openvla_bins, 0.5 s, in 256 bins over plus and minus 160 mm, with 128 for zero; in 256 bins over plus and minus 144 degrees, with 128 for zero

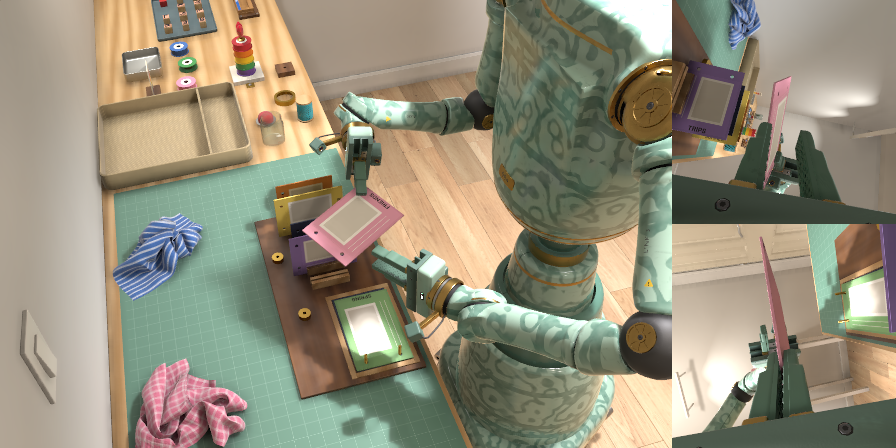R 48 -63 1369, 3 81 -58, -5 58 81, 2. L 78 62 1250, -76 -42 49, -6 -72 -69, 24. Base. Camera 1125, -5 -71 -70

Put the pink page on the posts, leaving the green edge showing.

130 134 132 120 130 123 0 128 128 128 128 128 128 55 128 128 128
